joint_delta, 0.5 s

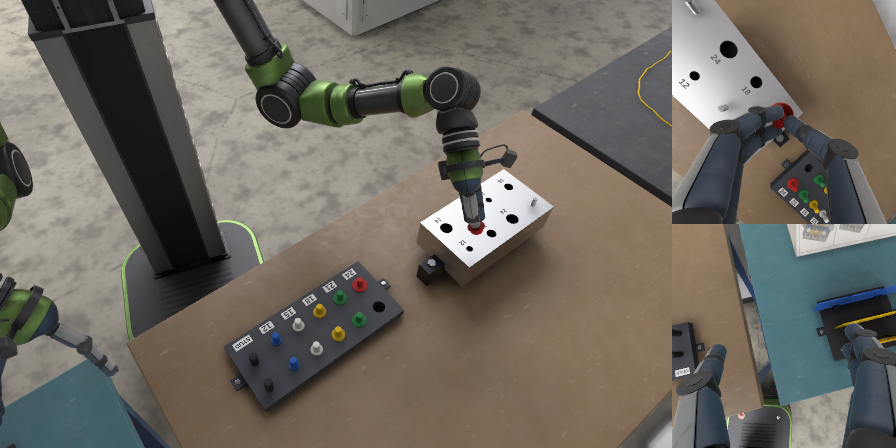R joints -1 17 105 40 -95 84, 645 -137 204, 53 2 -85, 14 -99 6, 126, tips 0 -75 146, 12 74 147, -12 74 147. L joints 45 20 96 41 -81 108, 554 583 177, 29 22 -93, 87 -45 17, 0, tips 0 8 144, 12 -9 146, -12 -9 146. Torso joints 676. Base. Camera 1017 153 896, -58 20 -79, 33 94 0

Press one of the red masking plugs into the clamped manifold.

R500499501500499500500i500500500 L575739132478409498499t500496499i500503499m500503499 B500500500
